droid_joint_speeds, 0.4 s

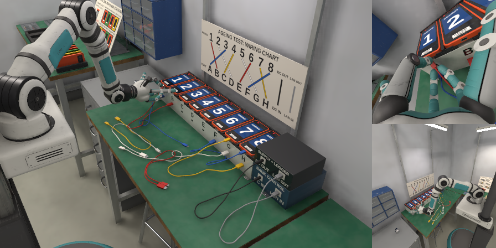R joints -40 62 102 -147 61 -9, 665 353 87, 95 17 -26, -26 -5 -97, 19, tips 0 -18 146, 113 -37 129, 10 14 147, -11 14 147, -113 -37 129. Torso joints 737. Base. Camera 38 -933 861, 42 71 -57, 85 -52 -1

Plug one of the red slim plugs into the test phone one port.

[0.00, 0.03, -0.02, 0.00, 0.00, 0.00, 0.96, 0.000, 0.018, -0.009, -0.021, 0.008, 0.019, -0.012, -0.013, -0.008, 0.011, -0.013, -0.007, 0.020, 0.008, 0.017, 0.000, 0.000, 0.000, 0.000]
